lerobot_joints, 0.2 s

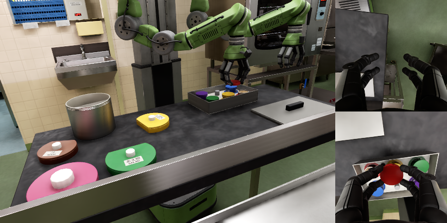R joints -41 -13 67 59 119 148 -95, 395 71 114, 0 -1 -100, -26 -97 1, 35, tips 19 -24 146, 18 27 146, -18 27 146, -18 -25 146. L joints 35 -14 73 52 57 -144 -76, 428 441 125, 0 0 -100, 14 99 0, 54, tips 19 35 147, 18 -35 146, -18 -35 146, -18 36 147. Torso joints 782. Base. Camera 996 -657 376, -78 49 -39, 56 83 -7
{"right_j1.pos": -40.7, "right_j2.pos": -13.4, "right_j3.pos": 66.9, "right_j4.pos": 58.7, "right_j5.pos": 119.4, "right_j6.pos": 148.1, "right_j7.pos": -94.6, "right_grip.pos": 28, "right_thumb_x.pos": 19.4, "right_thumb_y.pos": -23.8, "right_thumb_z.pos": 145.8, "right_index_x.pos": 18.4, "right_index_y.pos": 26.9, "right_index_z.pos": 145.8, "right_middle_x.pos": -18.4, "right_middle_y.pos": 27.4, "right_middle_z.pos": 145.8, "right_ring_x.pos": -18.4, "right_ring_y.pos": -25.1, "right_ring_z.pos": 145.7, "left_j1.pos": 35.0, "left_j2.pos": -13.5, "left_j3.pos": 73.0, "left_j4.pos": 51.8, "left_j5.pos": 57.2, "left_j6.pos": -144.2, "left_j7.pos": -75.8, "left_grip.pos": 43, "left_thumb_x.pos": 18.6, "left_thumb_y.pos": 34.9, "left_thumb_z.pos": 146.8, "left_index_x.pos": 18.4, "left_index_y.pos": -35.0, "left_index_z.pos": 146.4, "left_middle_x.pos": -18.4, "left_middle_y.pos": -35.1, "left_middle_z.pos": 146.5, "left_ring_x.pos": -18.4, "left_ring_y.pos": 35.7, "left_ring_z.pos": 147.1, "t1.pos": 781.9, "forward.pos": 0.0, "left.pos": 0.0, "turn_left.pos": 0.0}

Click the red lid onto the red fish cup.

{"right_j1.pos": -45.4, "right_j2.pos": -5.5, "right_j3.pos": 61.1, "right_j4.pos": 55.7, "right_j5.pos": 122.0, "right_j6.pos": 145.1, "right_j7.pos": -91.3, "right_grip.pos": 16, "right_thumb_x.pos": 18.1, "right_thumb_y.pos": 1.0, "right_thumb_z.pos": 135.3, "right_index_x.pos": 18.4, "right_index_y.pos": -9.7, "right_index_z.pos": 129.8, "right_middle_x.pos": -18.4, "right_middle_y.pos": -8.6, "right_middle_z.pos": 130.8, "right_ring_x.pos": -18.4, "right_ring_y.pos": 9.9, "right_ring_z.pos": 129.7, "left_j1.pos": 35.1, "left_j2.pos": -13.6, "left_j3.pos": 73.1, "left_j4.pos": 51.8, "left_j5.pos": 57.3, "left_j6.pos": -144.2, "left_j7.pos": -75.8, "left_grip.pos": 43, "left_thumb_x.pos": 18.6, "left_thumb_y.pos": 34.9, "left_thumb_z.pos": 146.9, "left_index_x.pos": 18.4, "left_index_y.pos": -35.1, "left_index_z.pos": 146.4, "left_middle_x.pos": -18.4, "left_middle_y.pos": -35.0, "left_middle_z.pos": 146.5, "left_ring_x.pos": -18.4, "left_ring_y.pos": 35.7, "left_ring_z.pos": 147.1, "t1.pos": 781.9, "forward.pos": 0.2, "left.pos": 0.1, "turn_left.pos": 0.0}
